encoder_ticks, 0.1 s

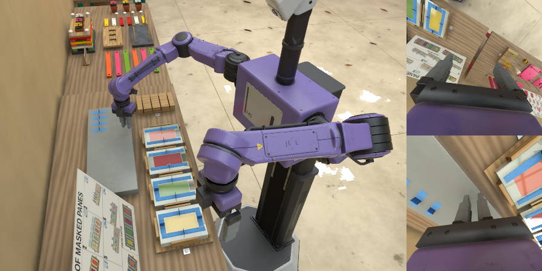R joints 91 77 70 87 -63 -85 -11, 479 -497 44, 0 1 -100, -71 71 1, 18. L joints 155 35 30 76 -3 -117 54, 520 334 423, 0 0 -100, 0 100 0, 94. Torso joints 807. Base. Camera 765 673 1054, -38 -63 -68, -87 49 2
3088,2925,2841,3035,1326,1086,1918,18,3817,2449,2392,2912,2018,720,2664,94,807,0,0,2048

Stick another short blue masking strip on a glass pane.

3079,2931,2840,2920,1357,1092,1674,18,3816,2449,2392,2912,2018,720,2664,94,807,0,0,2048
